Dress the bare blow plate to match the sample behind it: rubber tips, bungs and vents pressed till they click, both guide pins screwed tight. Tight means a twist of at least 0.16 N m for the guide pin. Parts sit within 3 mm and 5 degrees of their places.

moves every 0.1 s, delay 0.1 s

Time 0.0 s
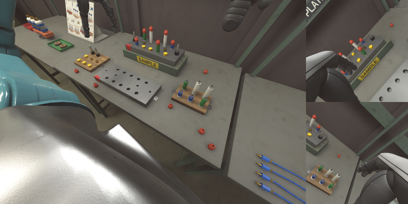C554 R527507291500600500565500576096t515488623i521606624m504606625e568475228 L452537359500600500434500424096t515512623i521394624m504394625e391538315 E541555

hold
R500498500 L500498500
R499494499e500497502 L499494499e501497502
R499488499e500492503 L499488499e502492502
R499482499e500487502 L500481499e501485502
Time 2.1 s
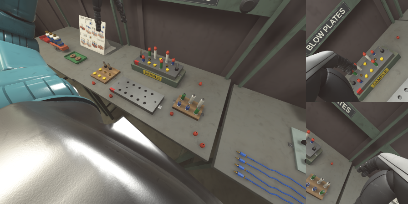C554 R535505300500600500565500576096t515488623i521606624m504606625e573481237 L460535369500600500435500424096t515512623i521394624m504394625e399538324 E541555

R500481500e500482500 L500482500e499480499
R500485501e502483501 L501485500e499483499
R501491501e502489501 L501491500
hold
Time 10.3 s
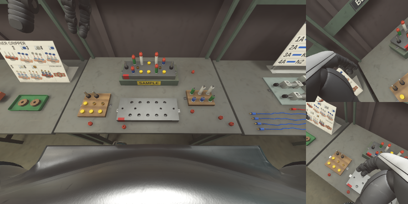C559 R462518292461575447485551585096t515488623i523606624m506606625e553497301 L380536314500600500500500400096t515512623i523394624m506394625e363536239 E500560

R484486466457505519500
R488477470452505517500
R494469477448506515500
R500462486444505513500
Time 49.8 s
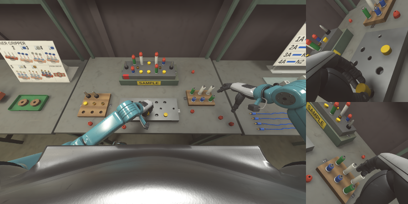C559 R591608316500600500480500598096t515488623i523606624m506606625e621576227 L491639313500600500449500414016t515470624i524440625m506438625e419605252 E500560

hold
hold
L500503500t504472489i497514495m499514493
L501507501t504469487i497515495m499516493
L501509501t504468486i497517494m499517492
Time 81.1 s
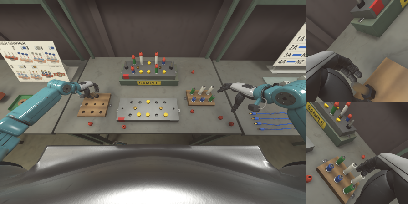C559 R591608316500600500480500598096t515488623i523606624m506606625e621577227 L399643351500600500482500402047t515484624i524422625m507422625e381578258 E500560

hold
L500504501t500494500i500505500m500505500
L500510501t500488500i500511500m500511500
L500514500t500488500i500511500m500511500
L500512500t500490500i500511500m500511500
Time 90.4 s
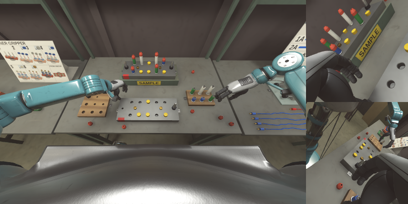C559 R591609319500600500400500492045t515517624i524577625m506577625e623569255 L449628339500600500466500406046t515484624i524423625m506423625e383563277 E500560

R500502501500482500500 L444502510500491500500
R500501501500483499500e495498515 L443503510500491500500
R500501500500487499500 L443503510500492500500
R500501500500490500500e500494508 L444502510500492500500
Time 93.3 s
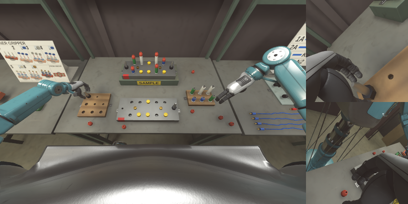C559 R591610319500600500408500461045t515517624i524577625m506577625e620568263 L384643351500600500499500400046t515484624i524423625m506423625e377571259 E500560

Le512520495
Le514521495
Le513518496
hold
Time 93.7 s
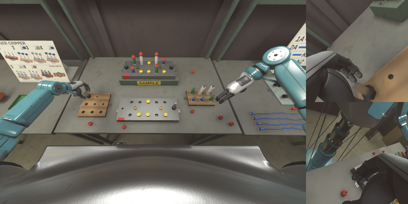C559 R591610319500600500408500461045t515517624i524577625m506577625e620568263 L384643351500600500499500400046t515484624i524423625m506423625e382579256 E500560

hold
hold
R496501500500496500500 L500507501t500496500i500502500m500502500
R492502500500492499500e497499507 L500514501t500490500i500508500m500508500
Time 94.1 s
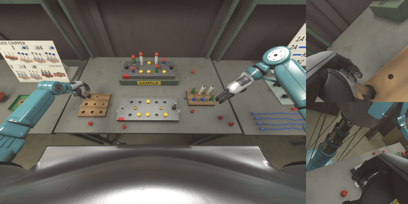C559 R591610319500600500408500461045t515517624i524577625m506577625e620568263 L384643351500600500499500400046t515484624i524423625m506423625e383582256 E500560

R486504501500488499500e496497512 L500515501t500487500i500512500m500511500
R482505502500485500500e493497516 L500510500t500488500i500512500m500511500
R479506502500482501500e491498518 L500506500i500508500m500508500
R479505502500481500500e489498519 Lt501494498i499502499m500501499
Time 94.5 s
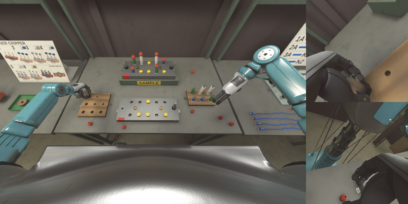C559 R586611319500600500415500447045t515517624i524577625m506577625e618568268 L384648351500600500499500400024t515472625i524434625m506434625e385583257 E500560

R478505502500481500500e488499519 Lt502484495i498505498m500504498
R478506502500482500500e488497519 Lt503475490i498509496m499508495
R478506502500482500500e487498519 Lt503477491i498511496m499509496
R479505503500482500500e486496520 Lt503476491i498513496m500511496
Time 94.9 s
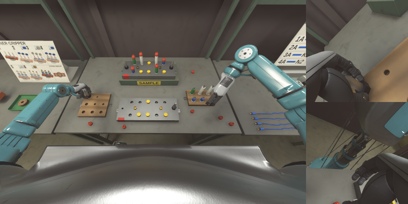C559 R576614320500600500433500426045t515517624i524577625m506577625e614567276 L384649351500600500499500400020t515470624i524435625m506435624e386584257 E500560

R479506503500481500500e486496519 L500497501t502480494m500509498
R478506502500481500500e485495520 L500494501t503478492i498514496m500509497
R478506501500481500500e484495519 L502487500500499499500t502480493i499512497m500508497
R478505502500482500500e482494519 L505481498500497499500t502481494i499511497m500507497
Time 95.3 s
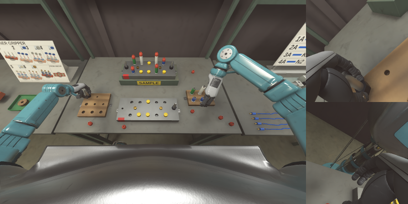C559 R567616321500600500456500410045t515517624i524577625m506577625e608565284 L384648351500600500499500400019t515469624i524435625m506437624e385583257 E500560

R479505502500482500500e482494518 L517482493500492500500t502479493i498512496m500508497
R479506502500481500500e481494518 L528487489500486500500t502485495i498510497m500505498
R479506502500481500500e480494517 L535490487500483500500t502483495m500506498
R478506502500481500500e479493516 L536491486500482500500t502481493i498512496m500507497
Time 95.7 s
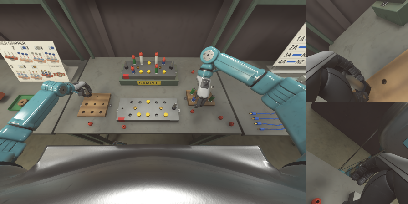C559 R558619322500600500482500402045t515517624i524577625m506577625e600563292 L391641348500600500510500401019t515469624i524435625m506437624e385584253 E500560

R478506501500482500500e478492516 L537493485500482500500t502478492i498513496m500509496
R478506502500482500500e477492515 L537494485500482500500t503477492
R479506502500481500500e476492515 L538495486500482500500
R479506502500481500500e475492514 L538496486499482500500
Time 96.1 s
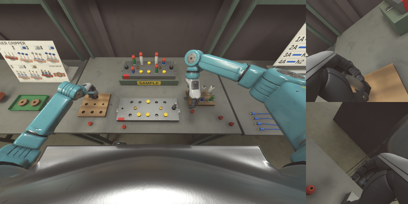C559 R549621323500600500509500400045t515517624i524577625m506577625e590560299 L406638342500600500536500407019t515469624i524435625m506437624e392592249 E500560

R479506502500481500500e474491513 L538496486499482500500
R478506502500481500500e473491511 L538496486500483500500
R479507502500482500500e472493510 L539497485500483500500
R480509502501482500500e474497507 L538497485500483500500
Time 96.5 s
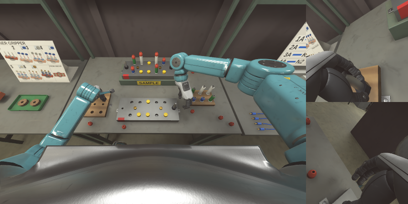C559 R540624324501600500537499407045t515517624i524577625m506577625e579556304 L422636336500600501559500419019t515469624i524435625m506437624e405600250 E500560

R485518501501486500500e477506503 L538498485499482500500
R490526500500490500500e481512499 L538499486499482500500
R495528500500495501500 L537502486499483500500
R499524500 L534504487500485500500
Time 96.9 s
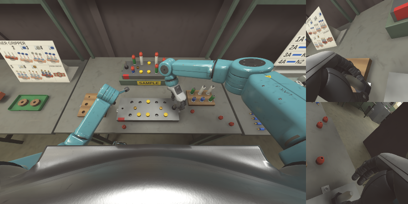C559 R533631324501600500555500417045t515517624i524577625m506577625e569558306 L438636330500600500578500438019t515469624i524435625m506437624e421606252 E500560

R500514500 L525507490500488500500
R500505500 L516508494500492500500
L507506497499496500500
hold
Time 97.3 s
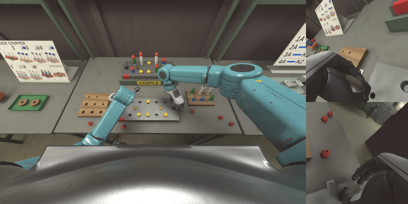C559 R533638324500600500557500417045t515517624i524577625m506577625e566561305 L449638325500600501588500453019t515469624i524435625m506437624e433608253 E500560

hold
hold
R500507500t500505500i500495500m500495500 L500503499504500502500
R500514500 L501507497507500504500
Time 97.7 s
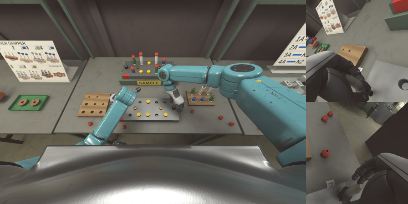C559 R533638324500600500556500417045t515517624i524577625m506577625e567561305 L449639325500600501589500454019t515469624i524435625m506437624e434608253 E500560

R499514500m500495500 L501508497505500504500
R500510500t500504500i500496500m500495500 L501506499
Ri500496500m500495500 L500504500
R500502500t500503500i500496500m500495500 L500502500
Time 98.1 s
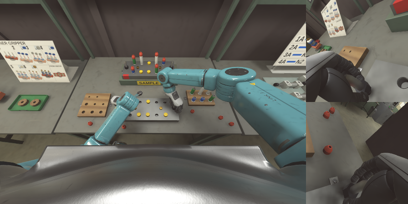C559 R533643324500600500556500417033t516523624i524571625m506570625e564564304 L449642325495600506589507454019t515469624i524435625m506437624e433608250 E500560

Rt500504500i500496500m500495500 L500501500
Ri500496500m500495500
Rt499504500i500496500m500495500
Rt499504500i500496500m500495500
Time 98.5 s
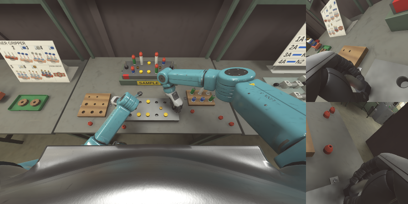C559 R533643324500600500556500417024t516526624i524566625m506564626e564564304 L449642325496600506589507454019t515469624i524435625m506437624e433608250 E500560

Rt499500500i500501500m500499500
R500501500t501510498i499496499m500495498 L500501501499502499500
R500502500500502499500t502520494i499491497m500491495 L499504503495506496500
R500502500500508499500t503526491i498488496m499488494 L498504503494514496500
R501502501500515500500 L499502503496525498500
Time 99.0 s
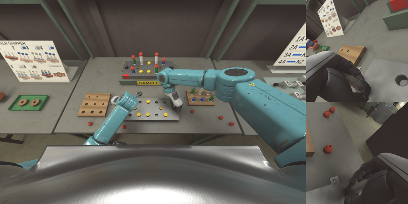C559 R533644324500600500556500417020t515528624i524564625m506562625e564565304 L449643325498600503587503451019t515470624i524435625m506437624e432608250 E500560

R501501501500526500500t504525491i498488496m499488495 L500502503499538500500
R501501500500539500500t504525491e516504497 L500502502500549500500e444488489
R501501500500548500500 L500502502500555500500m500507498
R501501500500553501500 L501502502500557500500
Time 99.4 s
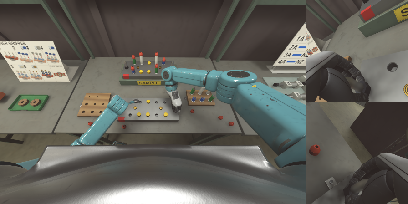C559 R533644325501600501522500403018t515529624i524563625m505561624e567566303 L449643325500600500552501415019t514471624i524437625m506438624e417606247 E500560

R501501500500554501500e542505487 L501502501500557499500
R501501500499554501500 L502502501499557499500
R501501499499553500500 L502502500499556499500
R501501499500552500500e546503477 L502502500499554499500
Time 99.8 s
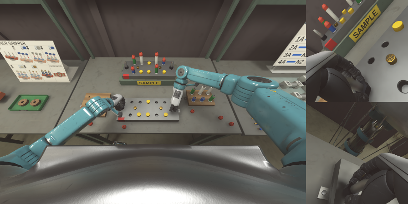C559 R533644325501600501449501414018t515529624i524563625m505560625e583568298 L449643325499600500473500404019t514471624i524437625m506438624e392592249 E500560

R501501499500549501500 L501502499500551499500e479462535
R501501499500546501500 L501502500500548500500
R501501499500544501500 L500502500499546500500
R501501498500543501500 L501502500499545500500
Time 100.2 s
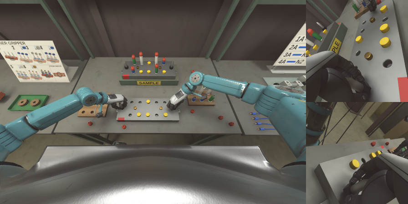C559 R533644325501600500405501468018t515529624i524563625m505561625e600569289 L449643325499600501415500447019t514471624i524437625m506438624e382577262 E500560

R501501498500542500500 L501501499500544499500
R500501497500542501500e517506478 L501501499500544500500
R499501497500541501500e511523469 L501502499500544500500
R498501497500541501500e502537462 L501501499499544501500
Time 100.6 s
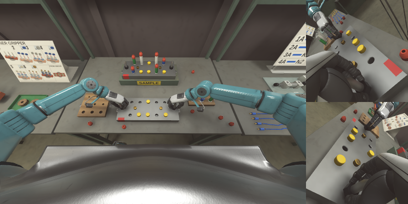C559 R533644325501600500404501529018t515529624i524563625m505561625e609568280 L449643326500600501400500509019t515471624i524436625m506438624e389576273 E500560

R498501498500545501500e493542461 L500501499500548501500
R499501498500550501500 L500502499500553501500
R499501499500554500500 L500502499500556501500
R498501499500555500500 L499501499500557501500e538490530
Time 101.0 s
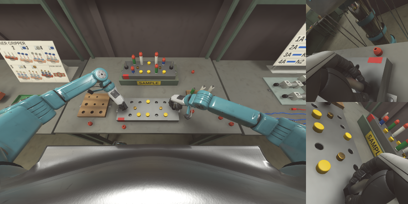C559 R533644325501600500440501580018t514529624i524563625m505561625e607584265 L449643326501600501429500570019t515471624i524436625m506438624e402576287 E500560

R498500499501555500500 L499501499500557501500
R498500500501554500500 L499501499500557502500
R498500500501554500500 L499501500500556502500e523491514
R499500500501554500500i498487496m501490496 L499501500501556501500e515485514
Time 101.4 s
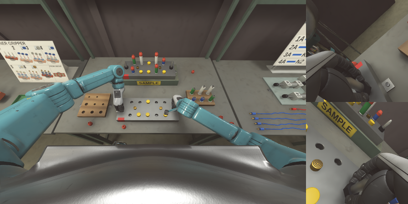C559 R533644324500600499515500599018t514529624i524563625m505561625e590599258 L449643325501600500503500600019t515471624i524436625m506438624e416572297 E500560

R499500501500555500500 L499501500500542500500e508485511
R499500501500554500500 L498501501500520500500
R498500501500541499500
R498500501500520499500
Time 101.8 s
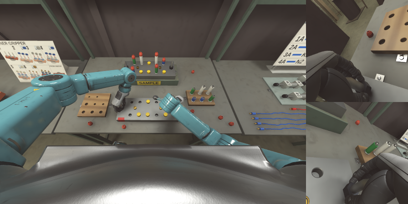C559 R533644324500600500580501560018t515529624i524563625m506561625e566606259 L449643325500600500558500581019t515471624i524436625m506438624e420567301 E500560

hold
hold
R499498501501497500500t503518494i498490497m500492497e506499502 L499500501500496500500t502482494i499508497m500505498
R499497501501492500500t501505499i499497499m500498499 L499498501500491500500t501495499i500502500m500501500
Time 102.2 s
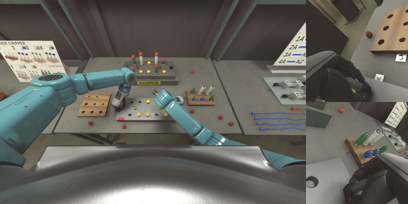C559 R533644324501600499589500545018t515529624i524563625m506561625e560606260 L449643325500600500559500581019t514471624i524436625m506438624e420567301 E500560

R499497502500479500500t500499500i500501500m500501500 L499498501501479500500t500501500i500499500m500499500
R499497502500466501500t500499500i500501500m500501500 L499499500501465500500t501501500i500499500m500499500
R499498501500454501500t500499500i500502500m500502500e551493494 L499499500500453500500t501502500i500498500m500499500
R499499500500447500500t500498500i500502500m500502500 L499500500500446500500t501502500i500498500m500498500
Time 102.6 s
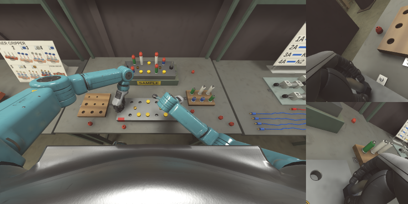C559 R533643324501600500573500568022t515527624i524565625m506564626e569605259 L449643325500600500534500594023t513473624i524435625m506436625e418568300 E500560

R499500500500444500500t500495500i500506500m500507499 L499500501500443500500t502505500i500495500m500495500e471505485
R499500500499444501500t500494500i500505500m500508499 L499500500500442499500i499494500m500494500
R501500500499444501500t500497500m500506499e554466510 L500500500500442499500t501503500i499496500
R501500500500444501500m500502500 L500500500500442499500i500499500
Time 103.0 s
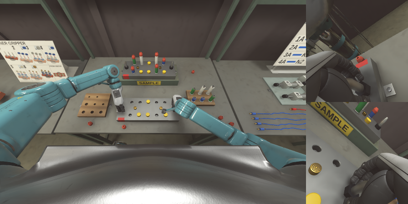C559 R533643324501600500503500600032t515523624i524570625m506570625e593598259 L449643325499600501457499590032t514477624i524430625m506431625e408570294 E500560

R501500500499445501500m500499500 L500499501500444499500e459501467
R501500500499447501500 L499499501500445499500
R501500501499451501500e515461532 L500499500500449498500t500499500
R502500502499455501500 L500499500500453498500
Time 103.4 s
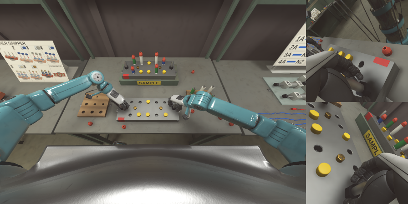C559 R533643324501600500430501571035t515522624i524571625m506572625e608582267 L449643325498600501405498532035t515478624i524429625m506429625e391571281 E500560

R502499503499457500500 L499499501500455499500
R501500502499457500500 L500500500500456499500
R500500501499457501500 L501500499500456499500e489508472
R499499501500456501500 L502499499500456499500e499526465
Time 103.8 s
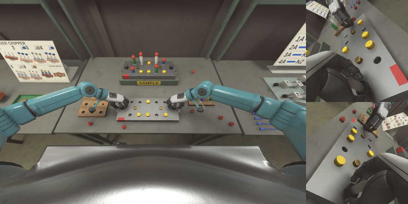C559 R533643324501600500401501515034t515522624i524571625m506571625e607572279 L449643325499600500406499467034t515477624i524429625m506429625e382570270 E500560

R499499500500454501500 L501499500501454499500e509538461
R499500500500451500500 L499500501501452500500
R500500500500448499500 L498500502501447500500
R500500500500445499500 L499499502501444500500
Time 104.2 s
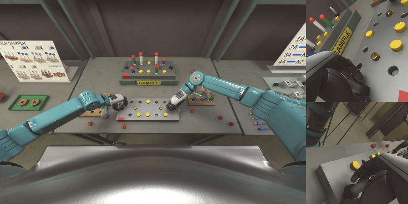C559 R533643324500600500413500451034t515522624i524571625m506571625e596572289 L449643325500600499445499417034t515477624i524429625m506429625e384582256 E500560

R500500500500444499500 L499500501500443500500
R500500500500443499500e452488523 L499500500500442501500
R500500500500443498500 L499501500500442501500
R501500501500443498500 L499500499499443501500
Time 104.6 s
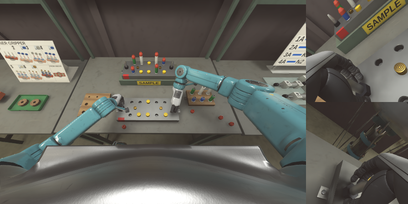C559 R533643324499600500475500403034t515522624i524571625m506571625e577570299 L449643326501600500523500403034t515477624i524429625m506429625e402599249 E500560

R500500501500443499500e471492509 L500501498499443501500e564517515
R500500501501452499500 L501501499499452501500
R501500500501473499500 L501500499499473501500e527502514
R500500500 L501500499499491501500
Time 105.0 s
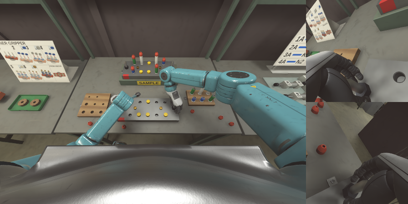C559 R533643324499600500550500414034t515522624i524571625m506571625e565566303 L449643326501600501585500447034t515477624i524429625m506429625e427607253 E500560

R500500500500499499500
hold
Rt501502500i500498500 Lt500498500i500501500m500501500
R500502500500502500500t501505500i500495500m501496500 L500501500499502500500t500495500i500504500m500504500
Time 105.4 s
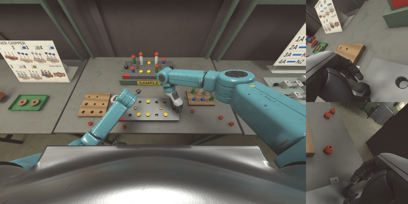C559 R533643324500600500557500418034t515522624i524571625m506571625e564566303 L449643325500600501589500454034t515477624i524429625m506429625e429607255 E500560

R500503499500504500500i500495500 L500502500500504500500
R500502500500510500500t500505500i500495500m500496500 L500502500500510500500t500495500i500504500m500504500
R500500500500518500500t500504500i500495500m500496500 L500501499500517500500t500501500i500504500m500504500
R500500500500530500500t500499500i500495500m500496500 L499500500500530500500t500501500i500504500m500504500
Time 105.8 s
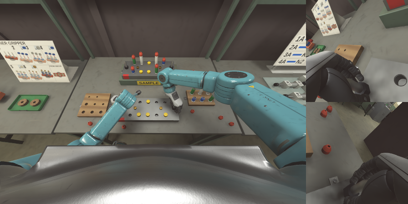C559 R533644324500600500551500414025t515526624i524566625m507567625e564567303 L449643325500600500585500448025t515473624i524433625m506433625e427607254 E500560

R500500500500542500500i500499500m500496501 L499500500500542500500i500504500m500504500
R500500500500549500500m500496501e527504493 L499500500500550500500i500504500m500499500e443481491
R501500500501552500500t501510498i499495499m500498499 L500500500500553500500i500504500
R500500500501553500500t502520495i498490497m499494496 L501500500500554499500t500491498i499503499m500503499
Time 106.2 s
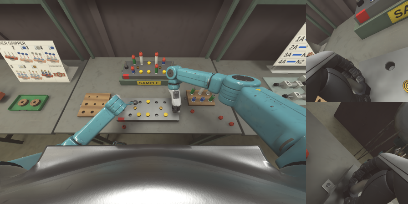C559 R533644324501600500498500400024t515525625i524564626m507563626e571569301 L449644326499600500545500411024t515475625i524437625m506436625e410603250 E500560

R500500501500554501500t503527491i497486495m499489494e545506481 L501500499500554499500t501481495i498508497m500509497
R500500501500554501500t502520494i498489496m499491496 L501500499500554499500t503473491i498512495m499513495
R500500500500553501500t502517495i498490497m500493497 L501500499499554499500i498513495
R500500500500550501500t502519494i498489496m500491496 L500500499499550499500i498514495m499513495
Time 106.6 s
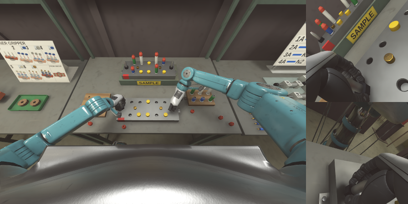C559 R533644324501600500428501430019t515529624i524563625m506563625e589571294 L449644325499600500469500405020t515472624i524437625m506436625e389588252 E500560

R500500500500546501500t502522493i498488496m500490496e534498476 L500499499500545499500e484464529
R500499500501543500500t503525491i498486495m499489495 L499499500500543499500
R501500501501543500500 L499500500499542500500
R500500500500543501500e519505477 L500499500500543500500
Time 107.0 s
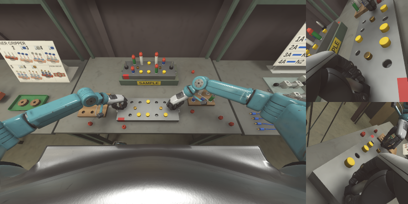C559 R533644324501600500400501492019t515529624i525562625m506563625e604571283 L449644325499600500416500446019t514471624i525437625m505438625e381574264 E500560

R499499500500544501500e512520469 L500499500500545500500
R498499500500545501500e501536460 L500499500499546500500
R499500500500548500500e490543457 L500499500499548500500
R500499500500551500500 L500499499500551500500
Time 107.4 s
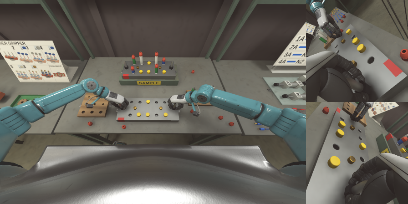C559 R533644324501600499415501552018t515529624i525561625m506563625e609578270 L449644325500600500400500507018t515470624i525437625m505438625e387574274 E500560

R500499501501554500500 L500499499500554500500
R500499501501555499500 L500499500500554500500
R500499501501555499500 L500499500500554501500e538491531
R501499500500555499500 L500499500501554501500
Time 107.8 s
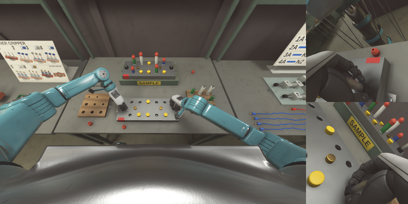C559 R533644324500600499474500597018t515529624i525561625m505564625e598595257 L449644325501600500433501574018t514471624i525437625m505438625e402574288 E500560

R501499500500554499500 L499499500501553501500
R501499500500554499500 L499499500500553500500
R501499500500554499500e440510506 L499499500500553501500e521492513
R500499500500554499500 L500499501501553501500e514487512
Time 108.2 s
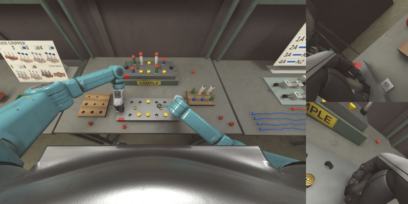C559 R533644324499600500550501587018t515529624i525561625m506563625e574606253 L449644325501600500504500600018t514471624i525437625m505438625e416571297 E500560

R500499499500542499500 L500498501501542501500e508486510
R500499499500521499500 L499498501500521500500
hold
hold
